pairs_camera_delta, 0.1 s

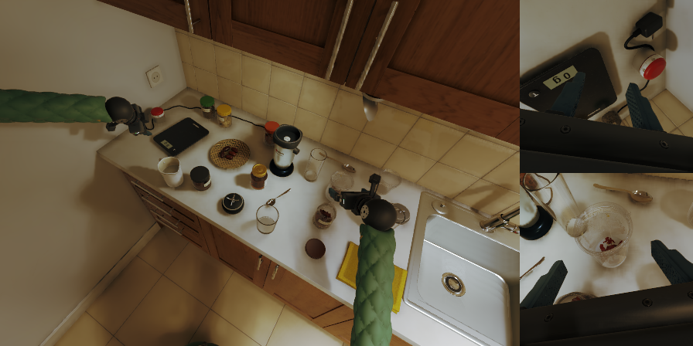R 315 67 846, -4 -23 97, 100 2 5, 110. L -489 -201 1020, -1 8 100, -25 -96 7, 54. Base. Camera 832, 5 -60 -80

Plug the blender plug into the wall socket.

R: position x=-1 y=-3 z=+11 rotation rx=-0.1 ry=+0.5 rz=+0.4 | L: position x=-31 y=-4 z=+13 rotation rx=+3.4 ry=+3.6 rz=-14.2 | base forward=+0 left=+0 turn_left=+0.0
